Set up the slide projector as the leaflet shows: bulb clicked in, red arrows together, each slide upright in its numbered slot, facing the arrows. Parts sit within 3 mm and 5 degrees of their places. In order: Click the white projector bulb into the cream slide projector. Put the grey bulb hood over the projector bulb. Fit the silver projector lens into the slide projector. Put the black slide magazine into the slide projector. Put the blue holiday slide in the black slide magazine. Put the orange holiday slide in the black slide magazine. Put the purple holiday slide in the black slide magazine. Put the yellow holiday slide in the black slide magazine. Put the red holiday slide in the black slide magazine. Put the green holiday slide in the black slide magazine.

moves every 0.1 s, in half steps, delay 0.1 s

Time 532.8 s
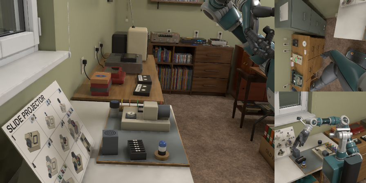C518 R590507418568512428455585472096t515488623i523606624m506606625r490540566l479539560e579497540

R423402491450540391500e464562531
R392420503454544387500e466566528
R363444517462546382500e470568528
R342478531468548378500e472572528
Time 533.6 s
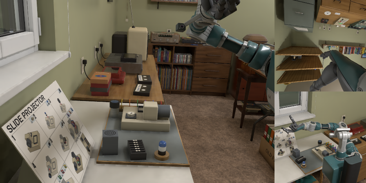C518 R538487424452438438542546422096t515488623i523606624m506606625r490540566l479539560e568522551

R394670563502544380500e490570525
R428686565506540383500e494568524
R460694565510538389500e495566518
R485688567515534393500e499560520
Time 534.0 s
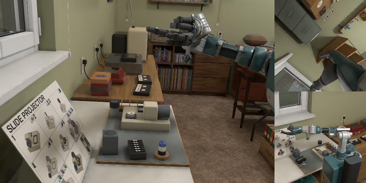C518 R514521439408500462538508408096t515488623i523606624m506606625r490540566l479539560e566536556

R497670572517532399500e501556516
R501648578516530407500e501558516
R505626578514528415500e505554516
R517608571513522421500e505550510
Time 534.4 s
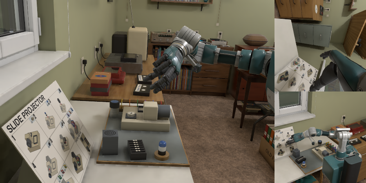C518 R512559454425564484517496402096t515488623i523606624m506606625r490540566l479539560e566548560

R528590560511516427500e504546506
R534572552510510435500e507540508
R537558544508506443500e506536506
R537544536505504452500e506532506
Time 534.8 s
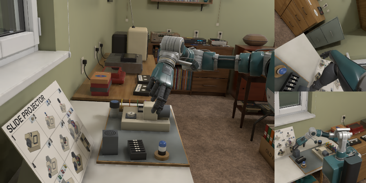C518 R518579468466594497503498400096t515488623i523606624m506606625r490540566l479539560e567558562

R532532528503502460500e506530504
R526522522504502470500
R519516515503500480500
R513510507501500488500
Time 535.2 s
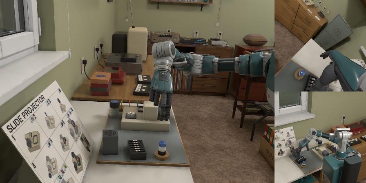C518 R526587475494600499501499400096t515488623i523606624m506606625r490540566l479539560e569563563

hold
R502498500
R502498500502500500500
hold
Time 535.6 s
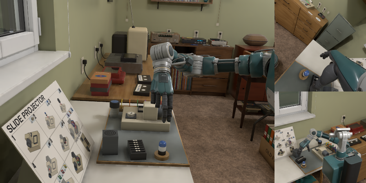C518 R528588476499600499501499400096t515488623i523606624m506606625r490540566l479539560e569564563

R502500498
hold
hold
R504500496
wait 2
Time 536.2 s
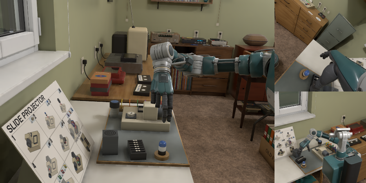C518 R528588476500600500501500400096t515488623i523606624m506606625r490540566l479539560e569564563

hold
R502536498t500505501i500492501m500495500
R502574498t500510501i500486501m500489500
R502598500t500511501i500486501m500488500
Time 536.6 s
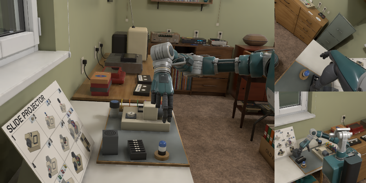C518 R528590476499600500501500400096t515489623i523603625m506605625r490540566l479539560e569565563

R502588502498500500500t500513500i501489500m500488500
R502568500t500512500i501489500m500488500
R502542498t500512500i500496500m500488500
R502520496t500506500i500496500m500495500
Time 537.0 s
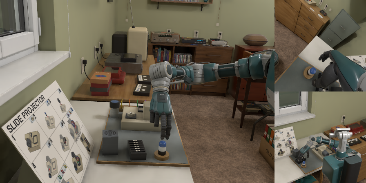C518 R528608477500600499501499400068t515505624i524586626m506589625r490540566l479539560e572575564

R502512498t500504500i500497500m500496500
Rt500510499i500493499m500495499r500500499l500500499
Rt500501500i500499500m500498500r499500500
R502498498t500499500r499500500
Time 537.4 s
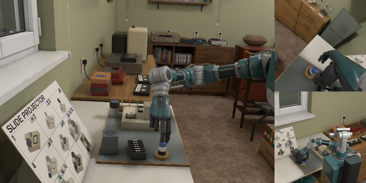C518 R528611476500600499501499400052t515514624i524580625m506581625r490540566l479539560e573577564

Rr500500501
hold
hold
R502524500t500506500i500494500m500494500
R502548500t500512500i500489500m500489500r500500499
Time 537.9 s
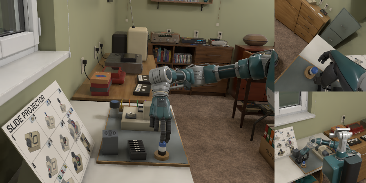C518 R528611476500600499501499400053t515513624i524581626m506581625r490540567l479539559e573576564

R502558500t500512500i500488500m500488500
R502546500t500511500i500487500m500488500e506516500
R502528498t500510500i500494500m500489500l500500501
Rt500508500i500493500m500495500
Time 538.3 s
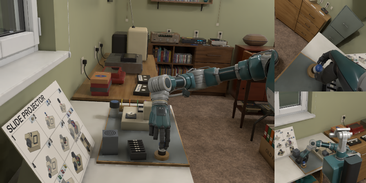C518 R528620477500600499501499400027t515525624i524568626m506568626r490540566l479539559e574581564

Rt500506498i499494498m500496498
Rt502523491i498486495m500488494r500501498l501501498
Rt505538481i496479491m499481490r500500497
Rt505540480m499481490r500500497l501500497
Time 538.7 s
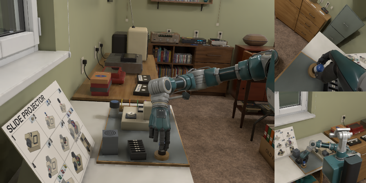C518 R528622477500600499501499400021t515528624i524563625m506564625r490540565l479539559e575581564

Rt504532487i497484494m499485493r500500497l501500497
Rt503529488r500500497
Rr500500497l500500498
R500492498r500500497l500500498
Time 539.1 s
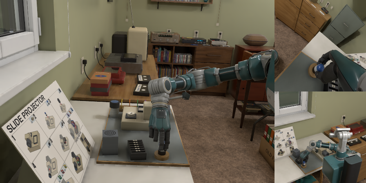C518 R528622477500600499501499400019t515529624i523563625m505564625r490540561l479540556e575581564

R500480498
R497462508500502500500r500501497l500501498
R490448527500508500500
R474448554500514500500
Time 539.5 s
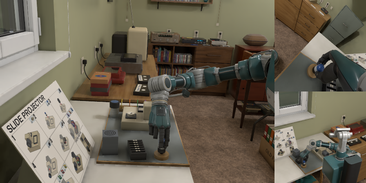C518 R528618477500600499500499400019t515529624i523563625m505564625r490540558l479540553e574579565

R459460579500520500500r499501499l500501498
R450474596502522498500
R449476600500524500500
R449474600500524500500r500502499e521476541
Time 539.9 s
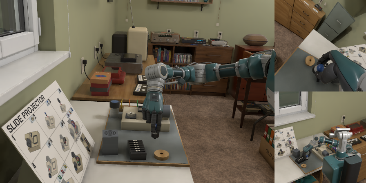C518 R521610492500600499488499401019t515529624i523563625m505564625r490542557l478541551e577575572

R449474600500524500500
R449474600502524500500
R449478600502524500500
R449476600500524500500
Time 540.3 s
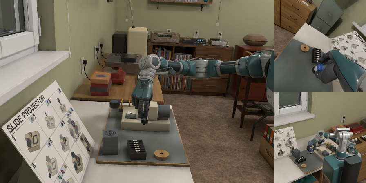C518 R510605513500600499472499404019t515529624i523563625m505564625r490543556l478541551e581571580

R449476600500524500500
R452478595500524502500
R456484585502522502500
R468498562502516500500t503534485i498482493m500484492e498484502
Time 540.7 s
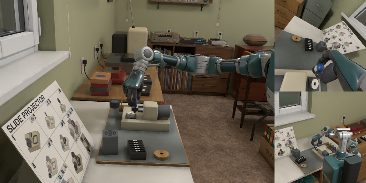C518 R500601533500600498456499410019t515529624i523563625m505564625r490543556l478541551e583568583

R484514531t502529488i498484495m501486494
R496520506t503533485i498482493m501484492
R502516498t502529488i497484495m500485494
R502506498i497485494
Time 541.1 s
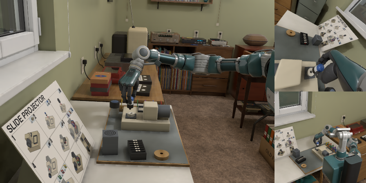C518 R496602542500600499450499414019t514529624i524563625m507564625r490543556l478541551e583566583

Rt503529488
hold
Rt505528489m500485493
Rt505529488
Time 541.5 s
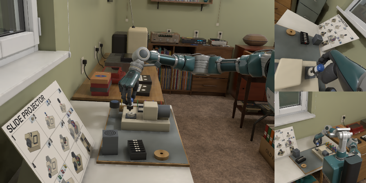C518 R496603542500600499450499414019t513529624i524563625m506564625r490543556l478541551e583567583

Rm500484493
hold
hold
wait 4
R506504500500500502500
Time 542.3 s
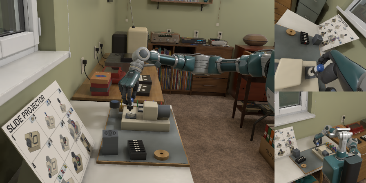C518 R496603542500600499450499414019t514529624i524563625m507564625r490543556l478541551e583567583

R510512499t506530488
R510516499
R506514498
R502514498
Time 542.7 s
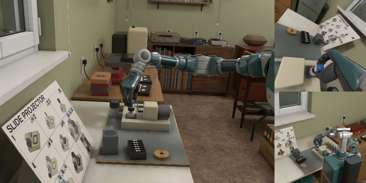C518 R497606542499600499450499414019t515529624i524563625m507564625r490543556l478541551e585568584

R502512498
R502508498
hold
hold
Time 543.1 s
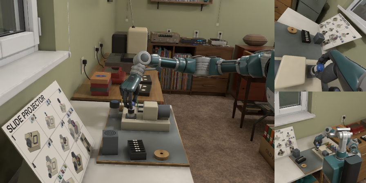C518 R497608542499600499450499413019t515529624i524563625m507564625r490543556l478541551e585569584

hold
R502506498
R502514498
R502518498
R502520498500500500500t505532486i497484494m499484493
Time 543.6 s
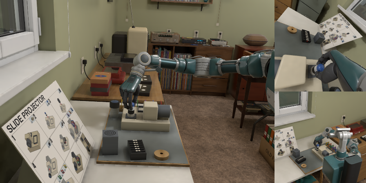C518 R497609542499600499450499414019t515529624i524563625m507564625r490543556l478541551e585570584

R502524498t505536483i497481493m499482491
R502524498t506540480i496479492m499480490
R502516498t505541479i496478491
R504504498
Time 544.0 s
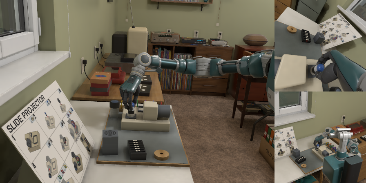C518 R497610542498600499450498414019t516529624i524562625m508563624r490543556l478541551e585570584

R504498498
R504492498
hold
R504492496t505540480i495480491m496480490
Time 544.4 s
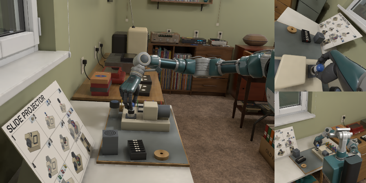C518 R497609543499600499450499414019t516529624i525562625m509564625r490543556l478541551e585570584

Rt505538481i495481492m496481490
Rt505537483m496482491
hold
R502494498t503520494i498490497m499490496
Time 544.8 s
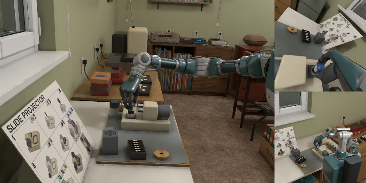C518 R497609542499600499450499413019t514529624i524562625m506564625r490543556l478541551e585570584

R500498498t501500500i501500500m501500500
Rt501499500i501501500m501501500
Rt501499500i500502500m501502500
R502500498t500499500i500502500m501502500
Rt500499500i500502500m501503500
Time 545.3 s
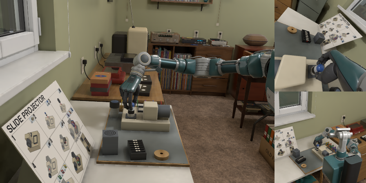C518 R497609542499600499450499413024t515526624i525564625m507566625r490543556l478541551e585570584

Rt500493500i500508500m501508500r500498504l500499503
Rt500488500i499513500m500513500r500499503
R502498498t500485500i499517500m499516500r500498507l501498506
R502496498t500484500i499518500m499517500r500500504l500499504
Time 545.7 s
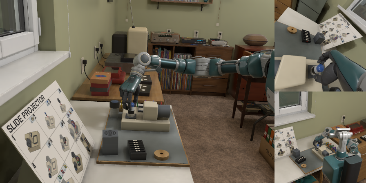C518 R497609542499600499450499413044t515517624i524575625m508577625r490542559l478540553e585570584

R502480494500502500500t500484500i500518500m499517500r500500504l500500502
R499456486500506500500t500488500r500500502l500500502
R494450466500514500500r500500502
R486470437500526500500i500502500
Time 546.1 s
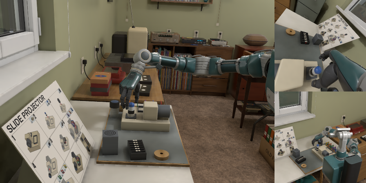C518 R496604541499600499447498415081t515499624i524595626m506595625r490541564l478539557e585569584

R480492417500534500500r500499501l501500502e479490479
R478502409500538500500r500499501
R478500409502538500500
R478502409500538500500
